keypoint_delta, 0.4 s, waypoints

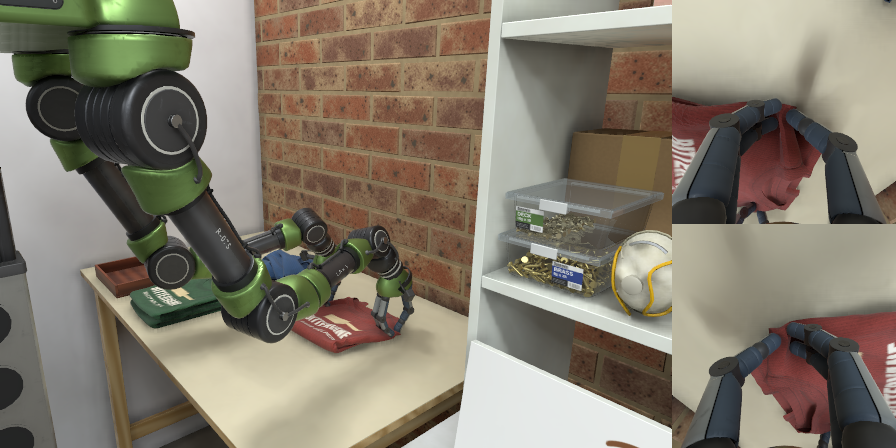R 135 566 1094, 0 100 0, -90 0 -43, 7, tips 0 -12 146, 12 12 147, -12 13 146. L -26 567 1262, 0 100 0, 60 0 80, 6, tips 0 11 146, 12 -11 147, -12 -14 146. Base. Camera 587, 0 27 96, 100 0 0

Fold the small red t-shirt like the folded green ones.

R497504498493499497506499503t500508499i500491499m500493500 L498503497495501495502501505t500497500i500508499m500507500 B500500500
